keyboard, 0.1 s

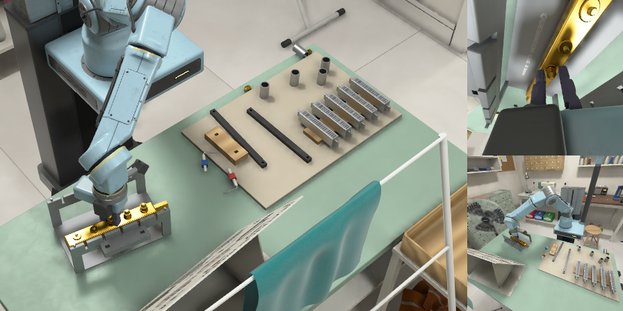R -211 1319 969, 0 100 0, -91 0 41, 20. Camera 1369, 2 75 66, 100 -3 0

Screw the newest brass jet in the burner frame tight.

> w2 q12
